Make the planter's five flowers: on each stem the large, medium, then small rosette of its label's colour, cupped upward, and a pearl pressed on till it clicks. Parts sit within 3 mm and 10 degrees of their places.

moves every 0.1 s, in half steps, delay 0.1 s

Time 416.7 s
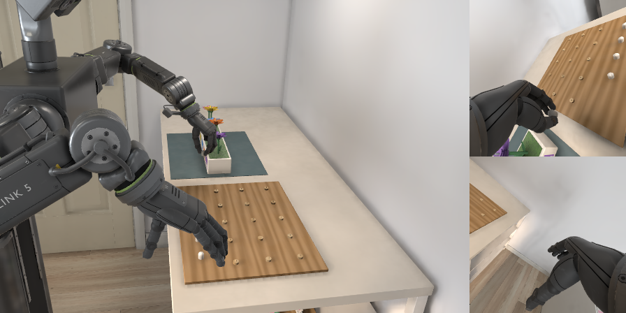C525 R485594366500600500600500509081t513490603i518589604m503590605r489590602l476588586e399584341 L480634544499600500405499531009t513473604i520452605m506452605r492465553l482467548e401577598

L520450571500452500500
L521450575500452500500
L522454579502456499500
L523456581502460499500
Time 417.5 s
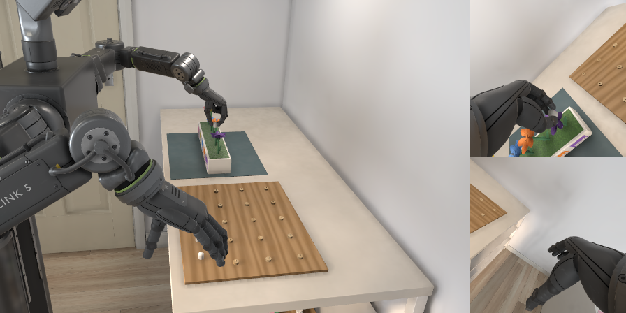C525 R485594366500600500600500509081t513490603i518589604m503590605r489590602l476588586e399584341 L488620568499600500401499484009t513473604i520452605m506452605r492465553l482467548e397577599

L506498523t501497499l500500499
hold
hold
L498498501501500497500
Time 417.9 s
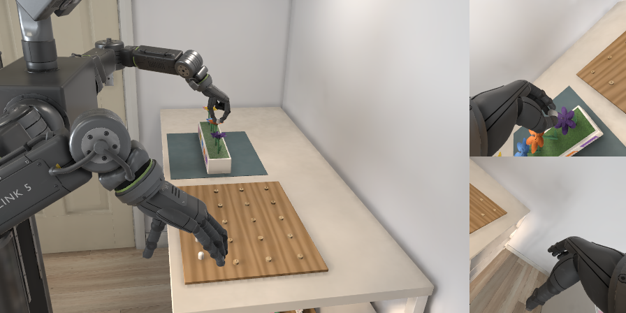C525 R485594366500600500600500509081t513490603i518589604m503590605r489590602l476588586e399584341 L489620573499600500402499482009t513473604i520452605m506452605r492465552l482467548e397577599

hold
hold
hold
hold
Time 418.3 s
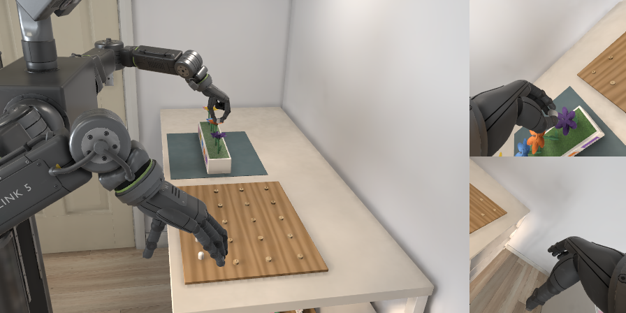C525 R485594366500600500600500509081t513490603i518589604m503590605r489590602l476588586e399584341 L490619573500600500402500482009t513473604i520452605m506452605r492465552l482467547e397577599

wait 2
L498510501
L499522503
L499532503
L499534503
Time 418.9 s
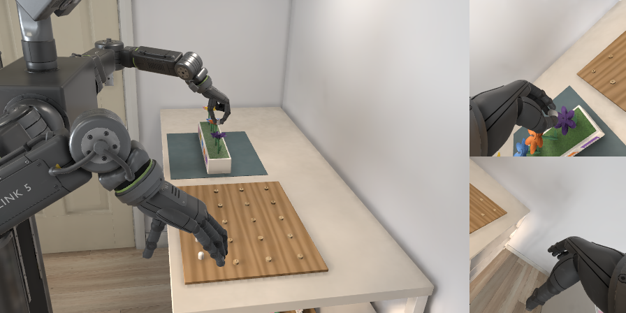C525 R485594366500600500600500509081t513490603i518589604m503590605r489590602l476588586e399584341 L490621573500600500402500482009t513473604i520452605m506452605r492465552l482467547e397577599

L498530501
L497524499
L497516499
L497512499
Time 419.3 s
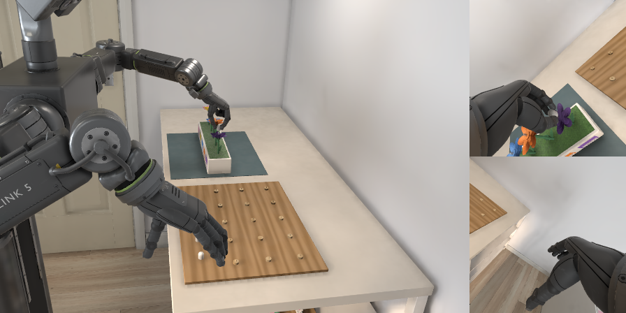C525 R485594366500600500600500509081t513490603i518589604m503590605r489590602l476588586e399584341 L490626573500600500402500482009t513473604i520452605m506452605r492465552l482467547e397577599

L498508501
L498506501
L498506501
L498506501
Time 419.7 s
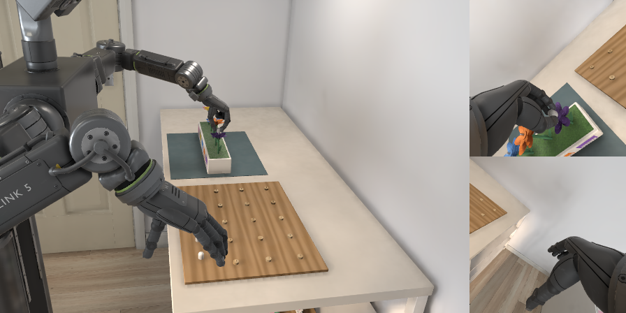C525 R485594366500600500600500509081t513490603i518589604m503590605r489590602l476588586e399584341 L490628573500600500402500482009t513473604i520452605m506452605r492465552l482467547e397577599

hold
hold
hold
hold
Lt500498500i500501500
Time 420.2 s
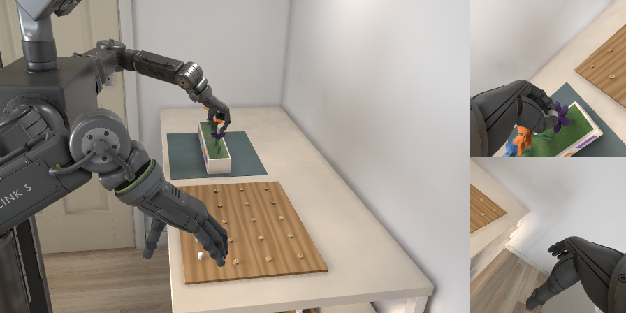C525 R485594366500600500600500509081t513490603i518589604m503590605r489590602l476588586e399584341 L490629573500600500402500482009t513473604i520452605m506452605r492465552l482467547e397577599

Lt500501500i500501500m500501500
Li500499500m500499500
Lt500502500i500498500m500498500
Lt500502500i500497500m500497500
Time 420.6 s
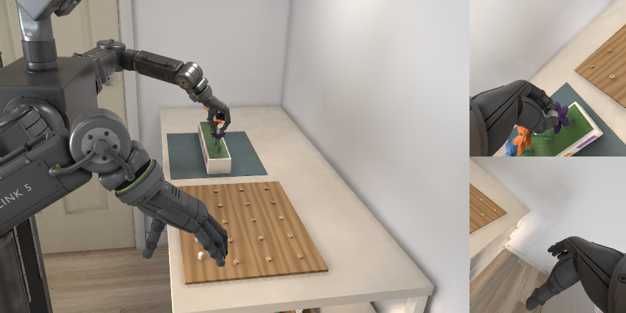C525 R485594366500600500600500509081t513490603i518589604m503590605r489590602l476588586e399584341 L490629573500600500402500482011t513474604i521451605m506451606r492465552l482467547e397577599

Lt500503500i500497500m500497500
Li500495500m500494500r500500501l500500501
Lt500501500r500500502
Ll500500501
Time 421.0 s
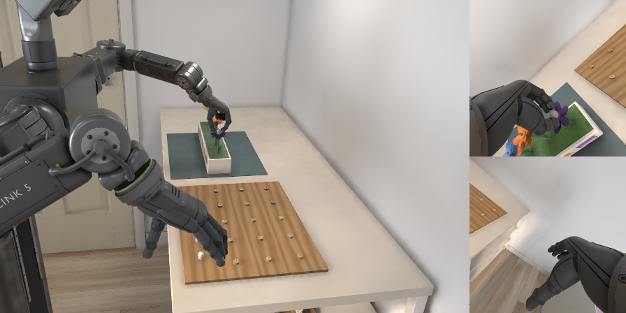C525 R485594366500600500600500509081t513490603i518589604m503590605r489590602l476588586e399584341 L490629573500600500402500482018t513477604i521446605m506446605r492465553l482467548e397577599

Li499499500l500500501
L497498499r500501501
L497496499l501500501
L497492499
L496488499
L496484499
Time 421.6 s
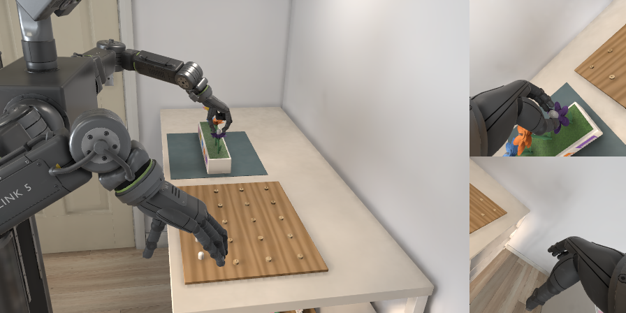C525 R485594366500600500600500509081t513490603i518589604m503590605r489590602l476588586e399584341 L490628573500600500402500482020t513477604i520445605m506444606r492466555l482467549e397577599

L495484497
hold
L497492499
hold
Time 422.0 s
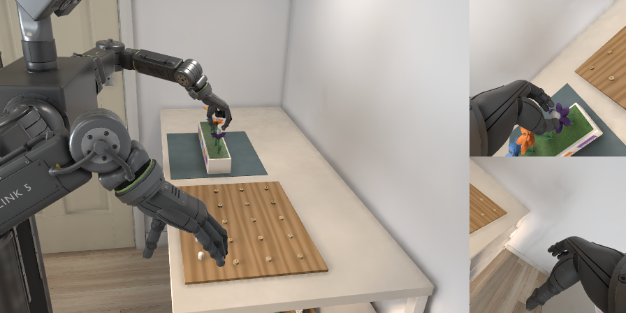C525 R485594366500600500600500509081t513490603i518589604m503590605r489590602l476588586e399584341 L489626573500600500402500482020t513477604i520445605m506444606r492466555l482467550e397577599

hold
hold
Lt500498500i500503500m500503500
Lt500496500i500505500m500506500
Li500506500
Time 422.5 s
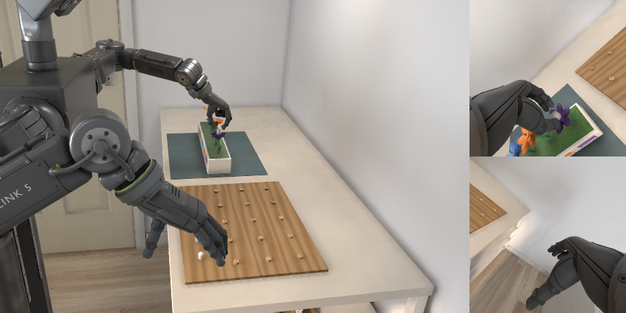C525 R485594366500600500600500509081t513490603i518589604m503590605r489590602l476588586e399584341 L489626573500600500402500482019t513477604i520445606m506445606r492466555l482467550e397577599

Lt499496500i500506500m500506500
Lt499496501i500506500m500506500
Lt500496500i500506499m500506499
Lt500495500i500506500m500506500
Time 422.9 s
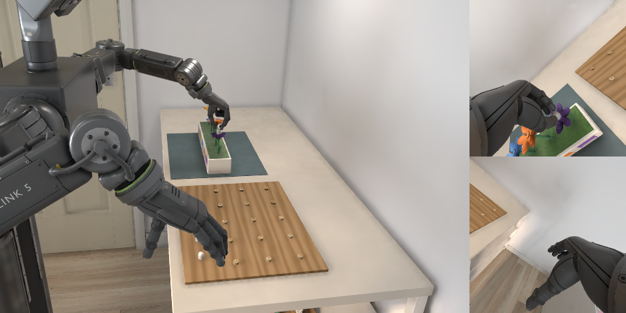C525 R485594366500600500600500509081t513490603i518589604m503590605r489590602l476588586e399584341 L489626573500600500402500482007t512472605i520453606m506452606r492466555l482467550e397577599

Lt500494500
Lt500495500
Lt500498499m499501499
Lt500494498i499503499m499503498
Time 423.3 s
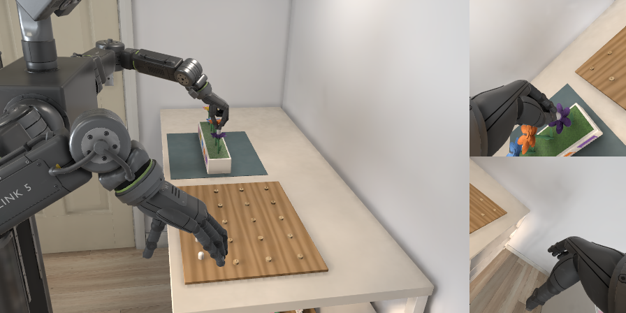C525 R485594366500600500600500509081t513490603i518589604m503590605r489590602l476588586e399584341 L489626573500600500402500482000t513467605i520458606m506458606r492466555l482467550e397577599

L497500499t501489496i498506498m499505497r500500498l500500498
Lt501491497i499504498m500504498
L497502499t501496499i500502499m500502499r500500497l500500498
Ll500500498
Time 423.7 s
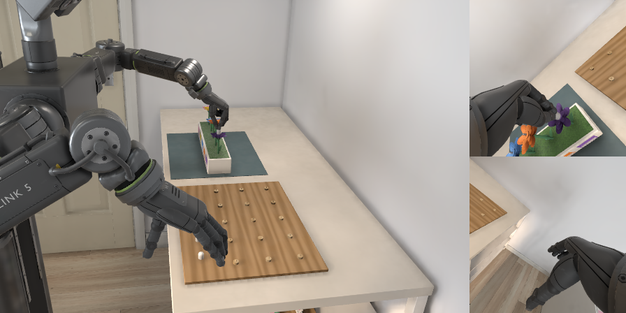C525 R485594366500600500600500509081t513490603i518589604m503590605r489590602l476588586e399584341 L489626573500600500402500482000t512465604i519460605m505459605r492466553l482467548e397577599

L498504501r500499498
L496504501l500499499
L496508501
L498512501m500501500
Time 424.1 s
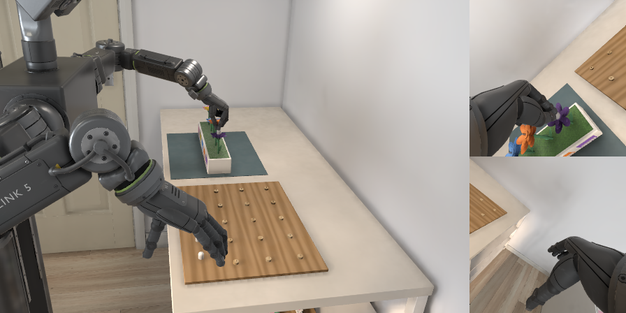C525 R485594366500600500600500509081t513490603i518589604m503590605r489590602l476588586e399584341 L489627573500600500402500482000t512466605i520460605m505460604r492466551l482466546e397577599

L498516501t501491497i499502499m500502499
L498520501t501488496i499503499m500503499r500499499l500500499
L498524501m500503499r500500498l500500498
L498526501r500500498
